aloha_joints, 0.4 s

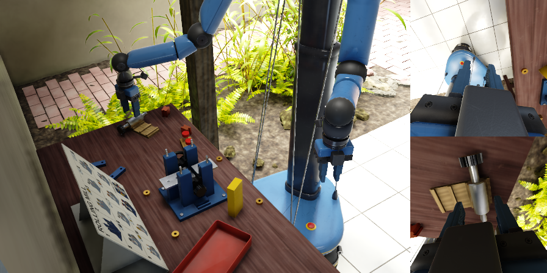R joints 43 23 62 0 -85 -41, 438 -548 883, 0 0 -100, -3 -100 0, 55. L joints 15 6 100 0 -106 25, 458 317 964, 0 0 -100, 64 -77 0, 30. Torso joints 828. Base. Camera 1335 605 1778, -61 -52 -60, -61 79 -7
[0.263, 0.104, 1.747, 0.002, -1.847, 0.434, 0.32, 0.746, 0.402, 1.076, -0.004, -1.476, -0.716, 0.59, 0.828, 0.000, 0.000, 0.000]

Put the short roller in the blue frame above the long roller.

[0.263, 0.104, 1.748, 0.002, -1.847, 0.433, 0.32, 0.746, 0.446, 0.875, -0.004, -1.318, -0.715, 0.59, 0.828, 0.000, 0.000, 0.000]
